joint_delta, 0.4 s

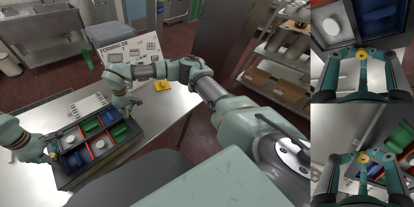R joints 78 22 -87 95 -137 109 116, 503 -71 78, 1 0 -100, -21 98 0, 22, tips 0 -17 146, 20 7 146, -13 13 146. L joints 95 53 -112 117 -121 86 -112, 426 267 78, -1 0 -100, -88 -48 1, 21, tips 0 17 145, 16 -13 146, -18 -5 146. Torso joints 451. Base. Head -27 50. Camera 98 -34 602, 57 -29 -77, -45 -89 0

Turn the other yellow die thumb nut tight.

R485495522499477530630484t502521488i462499479m522476482 L516497480500503484363485t499481489i479525481m537498479 B500500500 E500500
